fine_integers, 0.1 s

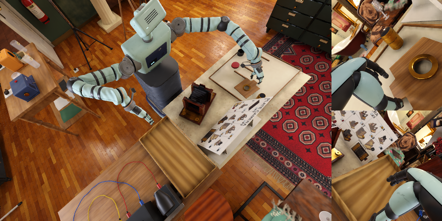R 458 -341 292, 0 0 -100, 98 17 0, 81, tips 13 -10 103, 18 89 104, 3 90 105. L 682 417 45, 0 0 -100, -99 14 0, 32, tips 13 -9 104, 13 -70 105, 5 -37 62. Base. Camera 864 -339 1037, -43 13 -89, 64 74 -20
45846,-34071,29154,20181,24045,-28,8060,1261,-1036,10329,1781,8899,10427,340,8963,10528,68176,41733,4453,-20595,23711,-42,3220,1275,-875,10429,1315,-7034,10494,532,-3676,6238,0,0,0

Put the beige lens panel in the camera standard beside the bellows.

45872,-34048,29150,20191,24058,-39,8060,1258,-1031,10331,1785,8896,10429,337,8961,10529,68210,41684,2831,-20533,23661,-162,3200,1290,-858,10390,1320,-7040,10492,531,-3673,6244,16,2,0
